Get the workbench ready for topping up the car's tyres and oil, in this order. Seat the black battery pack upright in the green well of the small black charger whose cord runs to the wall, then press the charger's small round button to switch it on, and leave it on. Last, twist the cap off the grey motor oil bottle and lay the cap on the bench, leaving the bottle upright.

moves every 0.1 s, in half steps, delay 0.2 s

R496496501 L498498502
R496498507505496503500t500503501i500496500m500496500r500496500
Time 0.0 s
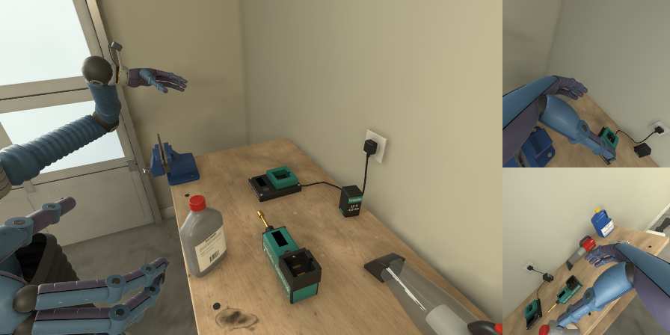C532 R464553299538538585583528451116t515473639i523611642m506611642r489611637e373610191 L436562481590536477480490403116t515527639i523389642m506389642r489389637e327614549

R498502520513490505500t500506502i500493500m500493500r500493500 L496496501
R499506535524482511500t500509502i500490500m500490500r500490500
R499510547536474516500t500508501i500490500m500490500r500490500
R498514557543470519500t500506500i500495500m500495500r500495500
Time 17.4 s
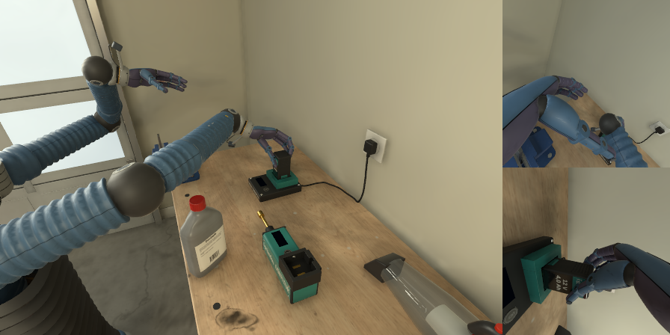C532 R525629465551565444579490560055t515507645i523577643m506575643r489575638e438583363 L436562482590536477480490403116t515527639i523389642m506389642r489389637e328614549

R498504498
R498504498
R496502497
R496502497
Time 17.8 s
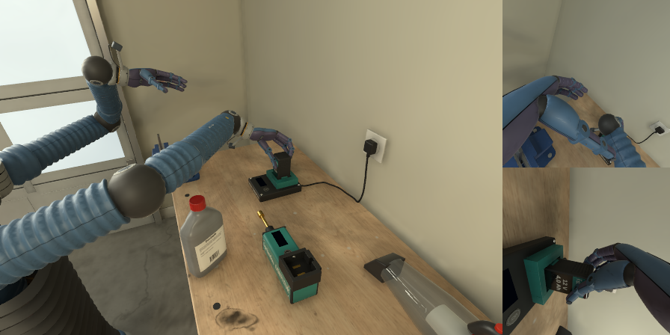C532 R525630465551565444579490560055t515507645i523577643m506575643r489575638e438584363 L436562482590536477479490403116t515527639i523389642m506389642r489389637e328614549

R498502498
R498504498
R496504497
R496502497t499528501m500491497
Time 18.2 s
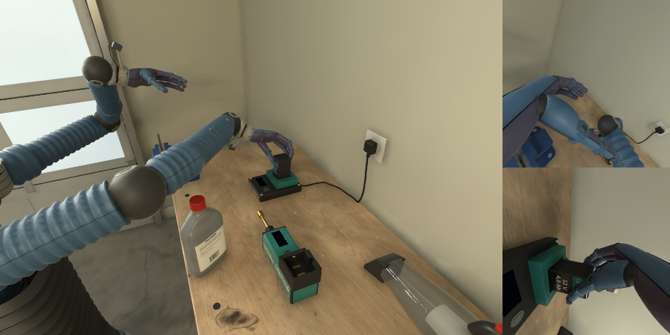C532 R525632465551565444579490560055t515507645i523577643m506575643r489575638e438585363 L436562482590536477479490403116t515527639i523389642m506389642r489389637e328614549

R498502498
R498502498500500498500
R498502498
R499504496
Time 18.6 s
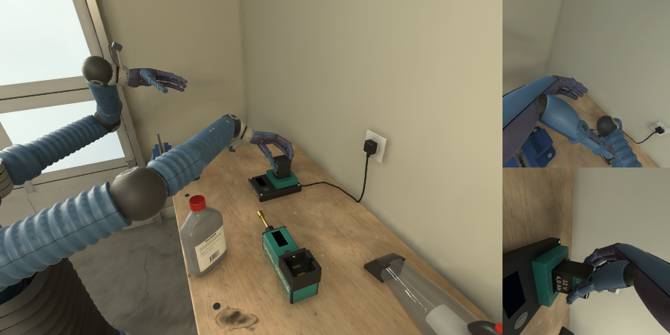C532 R525634465551565444579489560054t515507645i523577643m506575643r489575638e439586363 L436562482590536477479490403116t515527639i523389642m506389642r489389637e328614549

R499504496
R499506496500500498500
R501504496501500496500
R501504496503500496500
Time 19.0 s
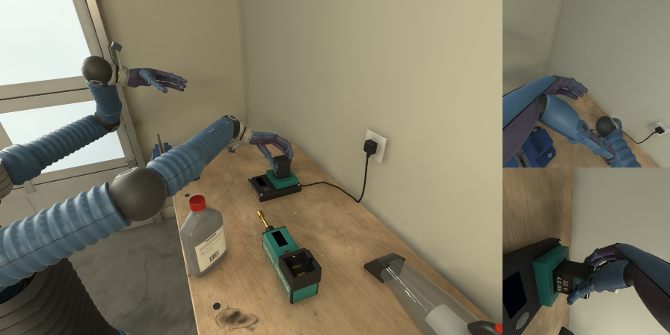C532 R525634465553564444579488560054t513507645i523577643m506575643r489575638e439586363 L436562481590536477479490403116t515527639i523389642m506389642r489389637e328614549

R499502496503500496500t503528501i498479495r501493499
R499502496503500496500
R497502495503500496500
R497500495
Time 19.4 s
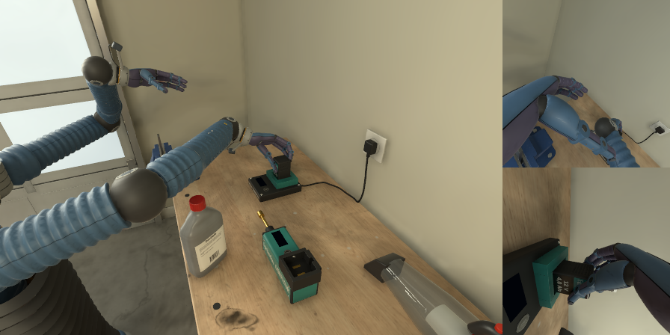C532 R525634465554564445578485560054t512508645i522577643m506576643r490576639e439586362 L436562482590536477479490403116t515527639i523389642m506389642r489389637e328614549

hold
R498500498t505527500r500492498
hold
R499500496
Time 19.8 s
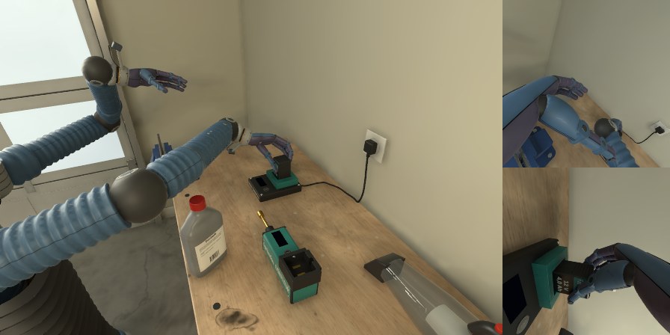C532 R525634465555563446578483560054t513508646i522577643m506576643r490576639e439586362 L436562482590536477479490403116t515527639i523389642m506389642r489389637e328614549

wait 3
Rt505527501
R498498498
hold
R498500498
R499500496502500502500
R498494498500500500500
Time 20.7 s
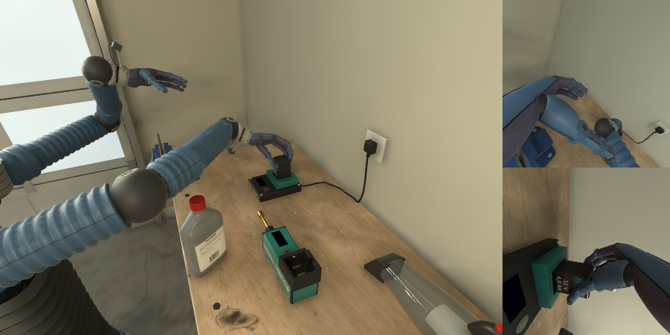C532 R525634465555564446578484560056t514506644i522577643m506576643r489576639e439586362 L436562481590536477479490403116t515527639i523389642m506389642r489389637e328614549

hold
hold
hold
hold
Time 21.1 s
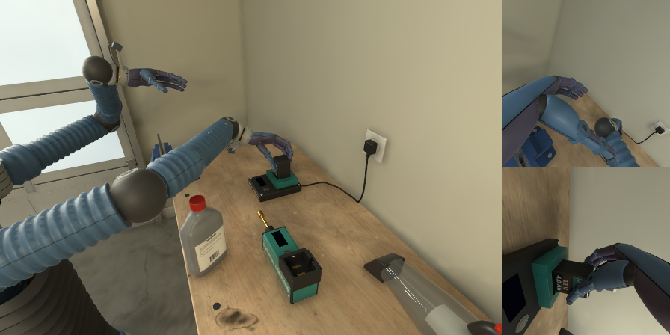C532 R525634466555564446578484560056t515506645i522578643m506576643r489576639e439586362 L436562482590536477480490403116t515527639i523389642m506389642r489389637e328614549

Re493496513
R498496498e484478519
Re476458530
Re472456529
Re471460531
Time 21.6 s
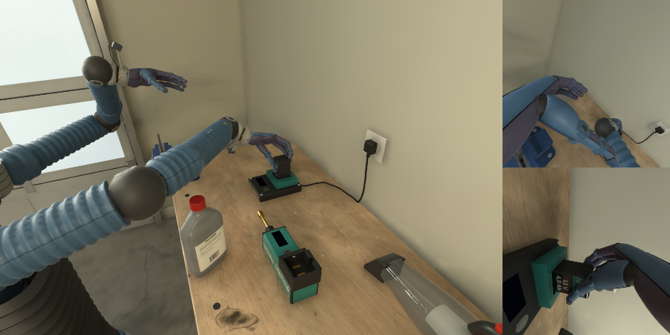C532 R525634465555564446578484560056t515506645i522577643m506576643r489576639e438583363 L436562481590536477480490403116t515527639i523389642m506389642r489389637e328614549

Re468462534
Re471470533
Re480486529
hold
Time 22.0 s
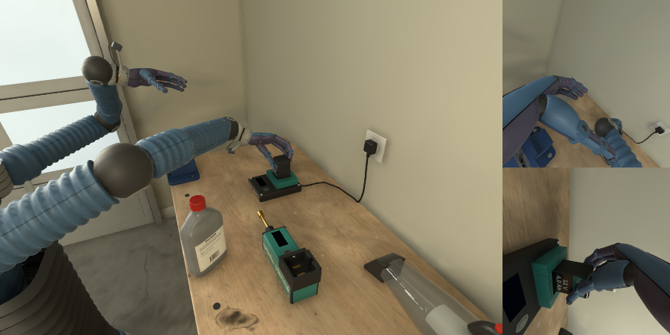C532 R525634465555564446578484560056t515506645i522577643m506576643r489576639e432572367 L436562482590536477479490403116t515527639i523389642m506389642r489389637e328614549

hold
hold
R499498496t501515502i499488498m500494499r500496499
Rt500501500i500499500m500499500r500499500
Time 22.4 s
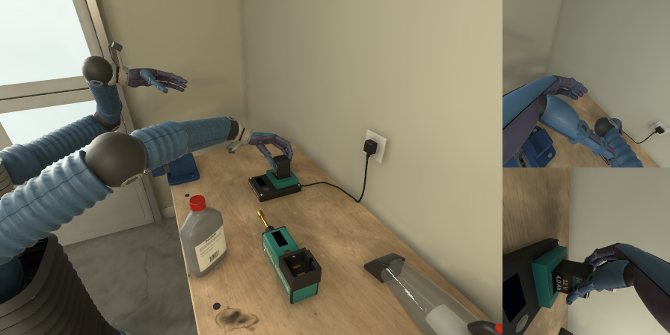C532 R525634465555564446578484560056t516506645i522577643m506576643r489575639e429568369 L436562481590536477479490403116t515527639i523389642m506389642r489389637e328614549

Rt500499500i500501500m500501500r500501500
hold
Rt501500500i500500499m500501499r500501500
R498496498i500501500r500501500
Rt501496500i500504500m500504500r500504500
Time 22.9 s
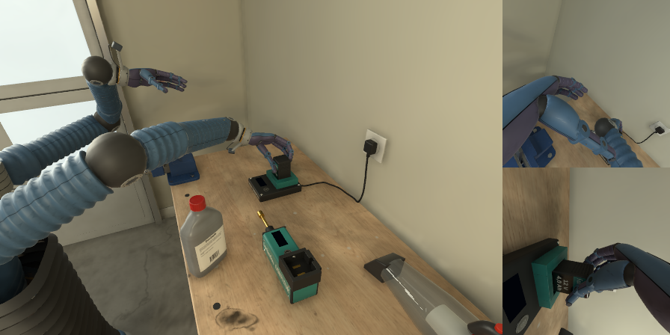C532 R525634465555564446578484560060t515504644i523580644m506578644r489578639e430568369 L436562482590536477480490403116t515527639i523389642m506389642r489389637e328614549

Rt500491498i500508499m500510499r500509499
Rt499488497i500509499m500514499r500511499
Ri500507499m500509499r500510499
Rt500496499m500503500r500505499
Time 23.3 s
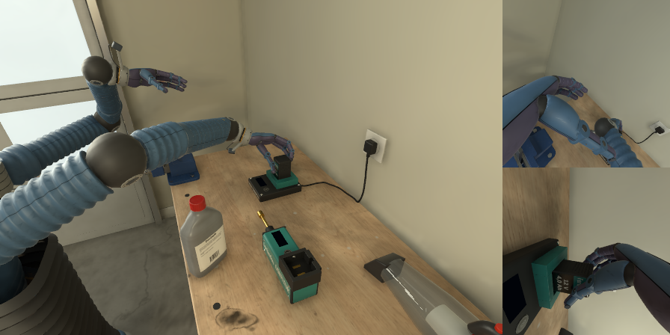C532 R525634465555564446578484560074t516497643i523586643m506586643r489585638e430568369 L436562481590536477479490403116t515527639i523389642m506389642r489389637e328614549

Rt500500499m500499500
Rt500501500
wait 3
R498488500
R496468501e505518503
R493446503504502499500e513524497
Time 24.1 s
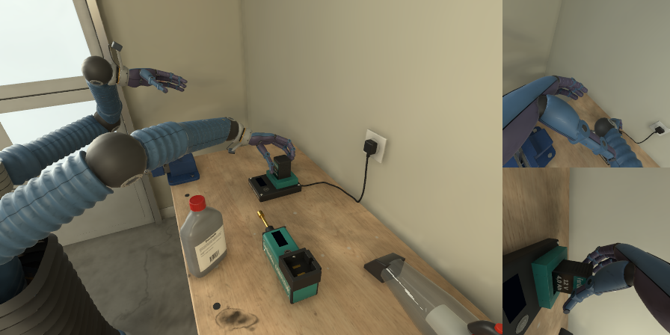C532 R525634465555564446578484560084t515492641i523591642m506591642r489592637e430568369 L436562482590536477479490403116t515527639i523389642m506389642r489389637e328614549

R494430501509506496500e515526489
R491434494518512493500e517526487
R491456482527518489500e518522481
R492484470534524485500
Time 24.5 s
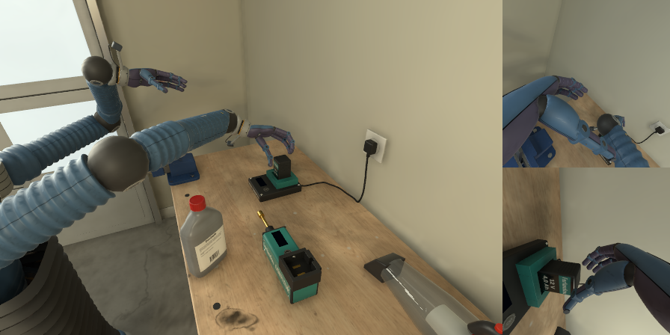C532 R524625467555565447579481558084t515492641i523591642m506591642r489592637e432570366 L436562482590536477479490403116t515527639i523389642m506389642r489389637e328614549

R491502465538526485500
R491508463538526485500
R493510464538524485500
R494510462536524485500
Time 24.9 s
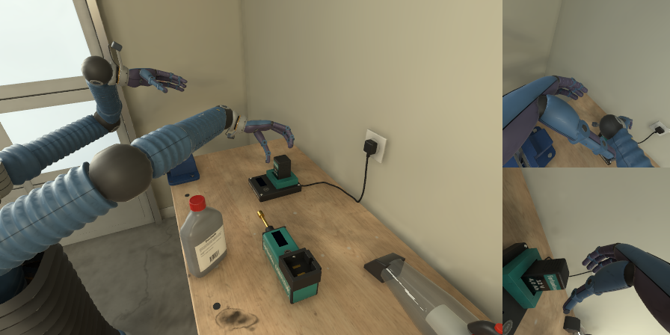C532 R522620462553571454584462539084t515492641i523591642m506591642r489592637e435571359 L436562481590536477479490403116t515527639i523389642m506389642r489389637e328614549

R492510462536526485500e511516484
R491512463538526485500e511518486
R491512465538526485500e513524488
R493520464535526487500e515534485
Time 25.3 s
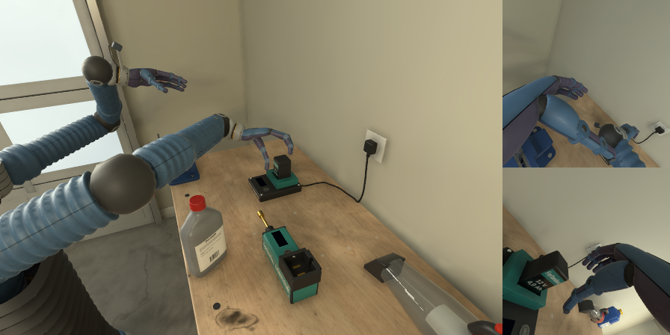C532 R521624455554577467583444507084t515492641i523591642m506591642r489592637e439573351 L436562481590536477479490403116t515527639i523389642m506389642r489389637e328614549

R493532466535524487500e515536485
R494546470529520490500
R495552483514510493500
R497550493
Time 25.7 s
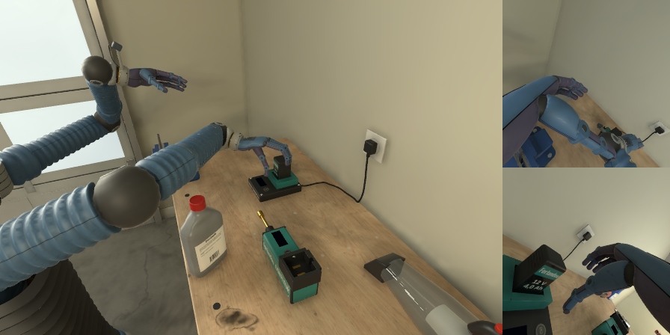C532 R520629449557579477577439480084t515492641i523591642m506591642r489592637e442577347 L436562482590536477479490403116t515527639i523389642m506389642r489389637e328614549

R498536498500502500500
R498524498e500520518
R498516498
R498514498
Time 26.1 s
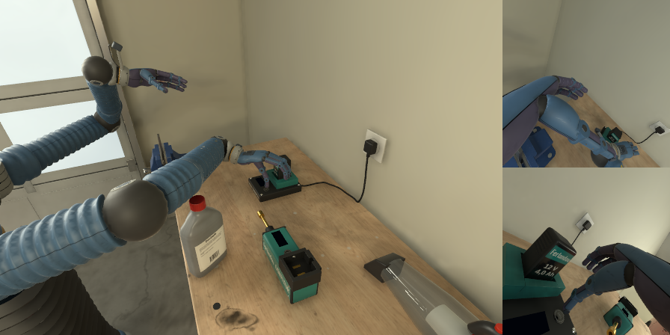C532 R519639448558578479573438472084t515492641i523591642m506591642r489592637e444583346 L436562482590536477480490403116t515527639i523389642m506389642r489389637e328614549

hold
R500502498
R500490498t500499500
R498474498
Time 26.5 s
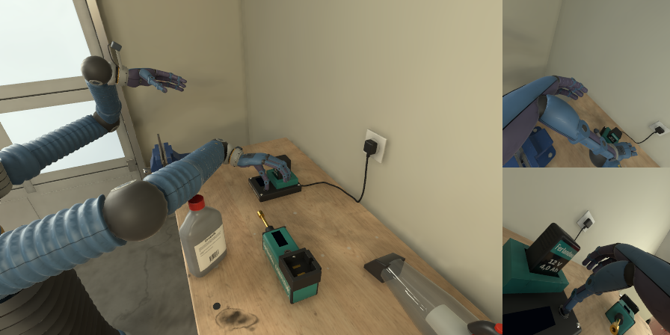C532 R519641448558578479573438472084t515493641i523591642m506591642r489592637e444584347 L435562482590536477480490403116t515527639i523389642m506389642r489389637e327614549

R498458498
R496454497e493480507
R496460497
R496474497
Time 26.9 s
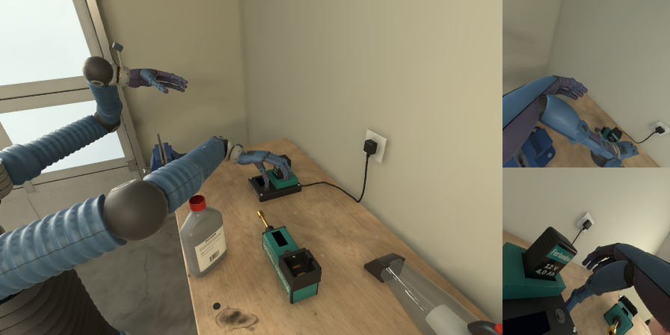C532 R520638448558579479574438472085t515492641i523591642m506591642r489592637e444583346 L436562481590537477479489403116t515527639i523389642m506389642r489389637e328614549

hold
hold
hold
hold
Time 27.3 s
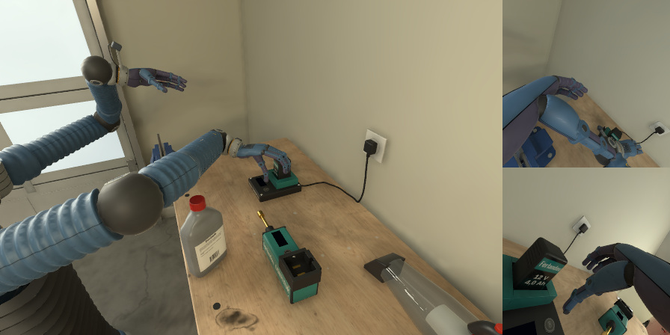C532 R519632448558579479573438472085t515492641i523591642m506591642r489592637e443579346 L436562482590536477480490403116t515527639i523389642m506389642r489389637e327614549

hold
hold
hold
R498498500
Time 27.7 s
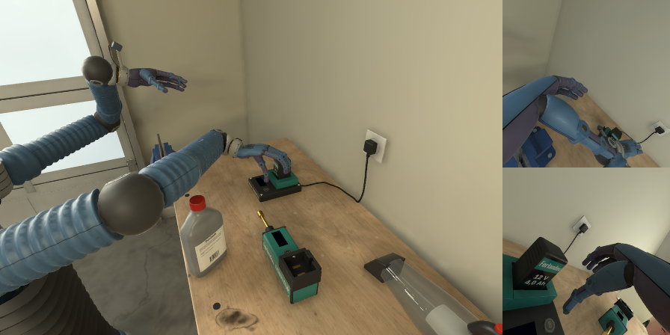C532 R519632448558579479573438472085t515492641i523591642m506591642r489592637e443579346 L436562482590536477479490403116t515527639i523389642m506389642r489389637e328614549

hold
R498496500
hold
hold
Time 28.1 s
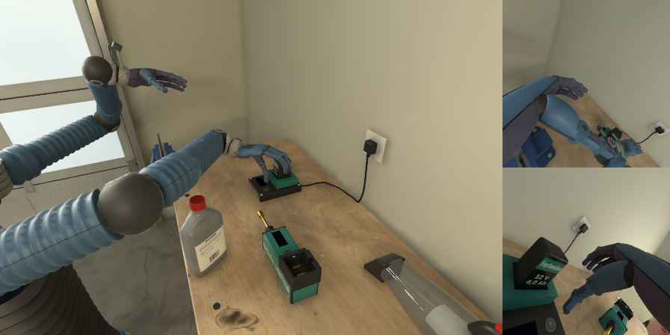C532 R519633448558579479573438472085t515492641i523591642m506591642r489592637e443579346 L436562482590536477479490403116t515527639i523389642m506389642r489389637e328614549

hold
Re490486516
Re478458528
R498494500e469444532
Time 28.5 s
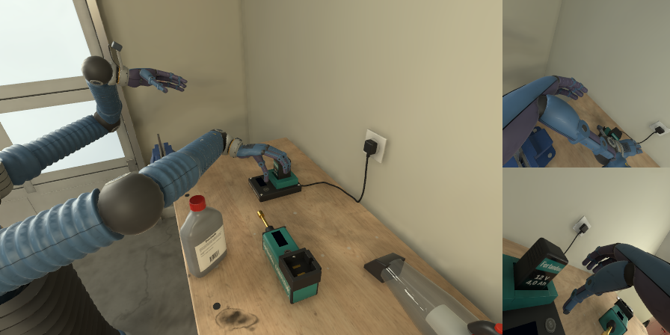C532 R519633448558579479573438472085t515492641i523591642m506591642r489592637e443579346 L436562481590536477479490403116t515527639i523389642m506389642r489389637e328614549

Re466446536
Re463448539
Re461450543
Re458454544
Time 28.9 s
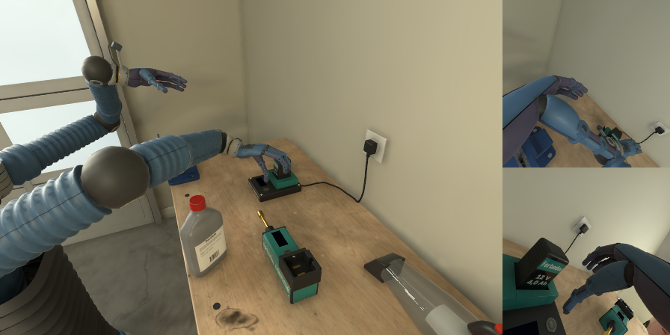C532 R519633448558578479573438472085t515492641i523591642m506591642r489592637e437567351 L436562482590536477480490403116t515527639i523389642m506389642r489389637e327614549

Re470472537
hold
hold
hold
